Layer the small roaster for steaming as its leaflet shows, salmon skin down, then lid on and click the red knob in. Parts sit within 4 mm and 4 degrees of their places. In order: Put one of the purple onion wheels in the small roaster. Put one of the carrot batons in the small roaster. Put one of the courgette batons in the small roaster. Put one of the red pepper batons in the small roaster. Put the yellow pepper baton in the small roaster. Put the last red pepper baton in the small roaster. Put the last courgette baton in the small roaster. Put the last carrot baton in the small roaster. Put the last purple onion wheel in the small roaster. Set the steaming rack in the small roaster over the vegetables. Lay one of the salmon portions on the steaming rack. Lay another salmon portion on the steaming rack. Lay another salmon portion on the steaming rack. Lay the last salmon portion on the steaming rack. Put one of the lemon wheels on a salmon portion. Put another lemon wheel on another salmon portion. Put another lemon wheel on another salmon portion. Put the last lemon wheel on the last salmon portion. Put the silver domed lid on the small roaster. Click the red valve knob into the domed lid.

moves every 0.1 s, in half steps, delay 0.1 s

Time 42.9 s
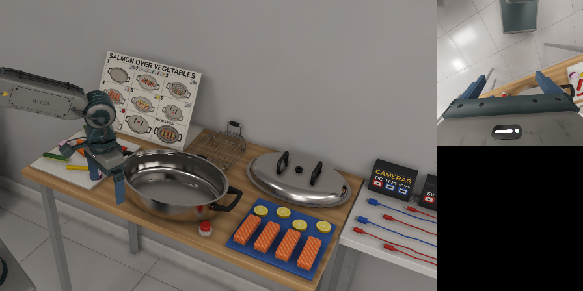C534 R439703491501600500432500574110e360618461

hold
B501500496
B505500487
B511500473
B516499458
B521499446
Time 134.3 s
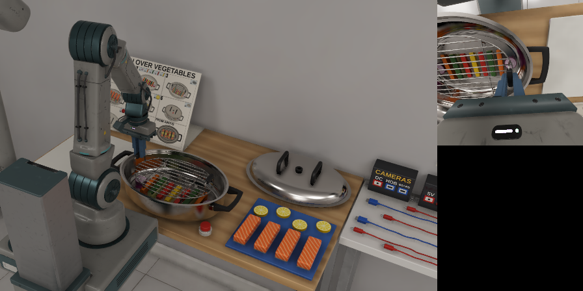C534 R445743583501600499411502545011e433619525

R500538500
R499526498499500498514
R499514498
hold
hold
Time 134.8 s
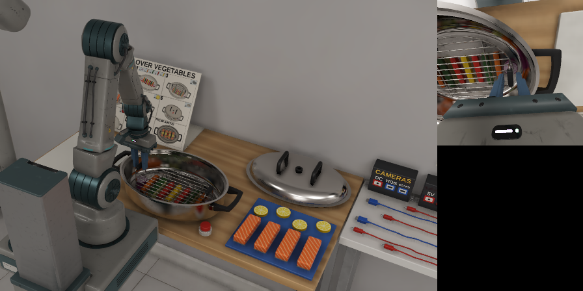C534 R444753583501600499411502545025e437622534

hold
hold
R502480499
R504458498
R520442486
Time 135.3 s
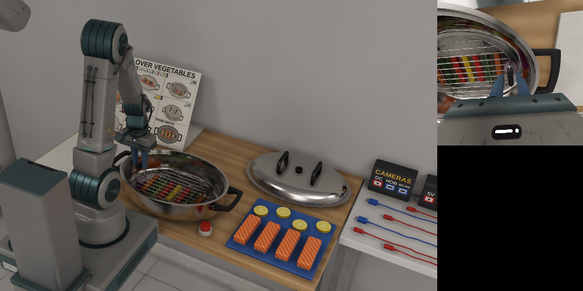C534 R445750583502600499411502545025e436621533

R540444473500500500506
R566460457501502502500
R582478445501502502508
R590492437
R592498436500500500505
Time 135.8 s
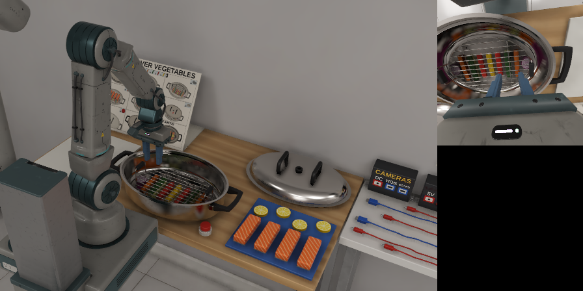C534 R459740573501600499411501546035e432618519

R592502436
R592502436500502500504
R593500438
R593500438499502498504
R594500437
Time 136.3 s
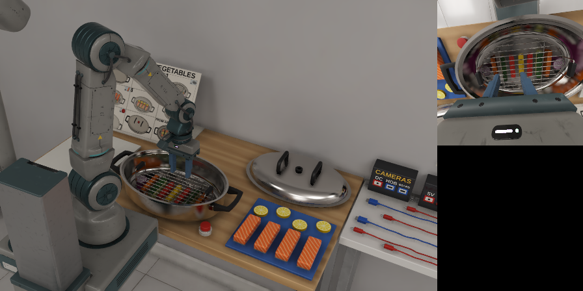C534 R483740558500600500412500547048e436618517

R594502435500502500504
R594500437
R593502438500502500505
R593504438
R592508436
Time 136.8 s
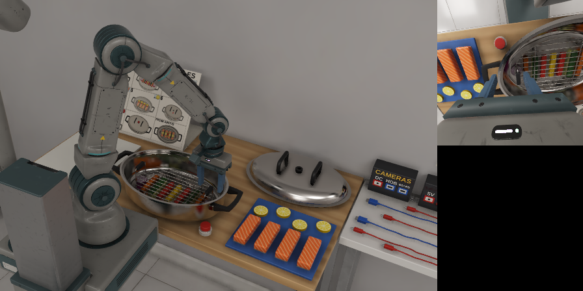C534 R507740542500600500412500548057e446620519

R593514438
R589522439
R582534443500502500500
R570546450
R547550468
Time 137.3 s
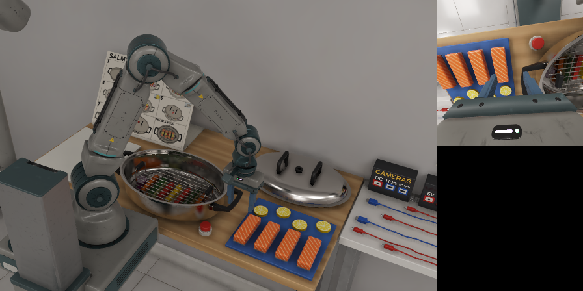C534 R529746527500600500413500549057e464626521

R524546485
R507528497
R502512499
hold
hold
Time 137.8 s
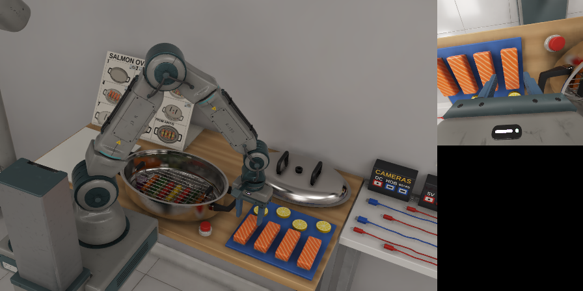C534 R534754524500600500413500549057e474631521

hold
R499514503
R500528504500498500500
R500544504
R502548504
R500544500
